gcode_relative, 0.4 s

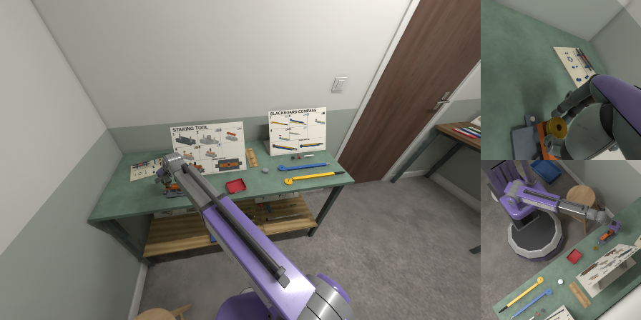R 674 433 878, 0 -1 -100, 70 72 -1, 22, tips 16 29 122, 24 66 123, 6 66 123, -8 28 66, -17 31 57. Base. Head -10 41. Camera 39 158 1544, 74 -13 -66, -17 -98 0

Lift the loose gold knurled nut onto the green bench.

G91 G1 X0.3 Y1.2 Z2.6 A0.2 B-0.1 C30.2 S7.5
M100 (ring) 0.1 -0.2 -1.7
